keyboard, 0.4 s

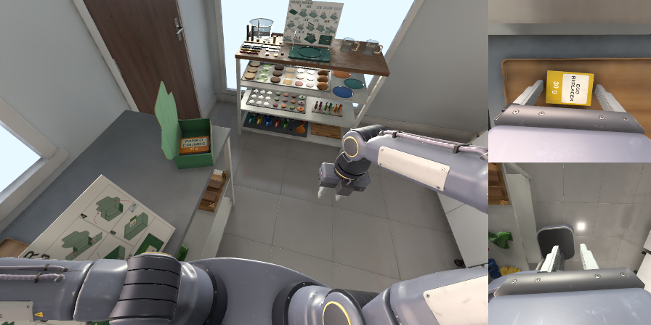R 256 522 286, 0 100 0, 99 0 -15, 40. L -827 683 -61, -29 95 10, 34 0 94, 104. Base. Head 8 52. Camera 705, 0 79 62, 100 0 0

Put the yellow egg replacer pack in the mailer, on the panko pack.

L> x1
